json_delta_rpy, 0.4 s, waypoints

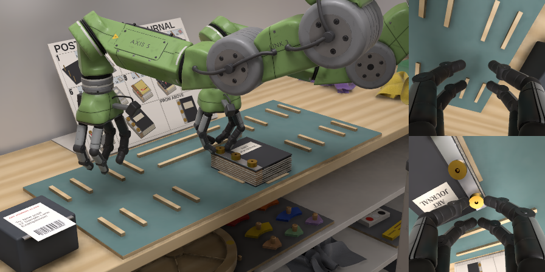R 459 39 66, 11 -5 -99, 43 90 0, 19, tips 17 -18 146, 18 18 147, -18 8 143, -18 -8 143. L 481 330 109, 0 0 -100, -32 95 0, 32, tips 18 24 147, 18 -24 146, -18 -24 147, -18 24 146. Base. Camera -495 939 626, 69 -62 -38, -67 -74 -2

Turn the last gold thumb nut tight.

{"right": {"position": {"x": 0.0, "y": -0.2, "z": -0.3}, "grip": 0.24, "thumb": {"thumb_x": 1.0, "thumb_y": -6.8, "thumb_z": -0.1}, "index": {"index_x": 0.0, "index_y": 4.0, "index_z": 0.0}, "middle": {"middle_x": 0.0, "middle_y": 11.1, "middle_z": 2.6}, "ring": {"ring_x": 0.0, "ring_y": -11.8, "ring_z": 2.6}}, "left": {"position": {"x": 0.2, "y": 0.0, "z": -0.2}, "rotation": {"roll": 0.0, "pitch": 0.0, "yaw": 0.1}, "thumb": {"thumb_x": 0.0, "thumb_y": -0.8, "thumb_z": 0.0}, "index": {"index_x": 0.0, "index_y": -0.6, "index_z": 0.8}, "middle": {"middle_x": 0.0, "middle_y": 0.3, "middle_z": 0.1}, "ring": {"ring_x": 0.0, "ring_y": -0.7, "ring_z": -0.1}}, "base": {"forward": 0.0, "left": -0.2, "turn_left": 0.0}}
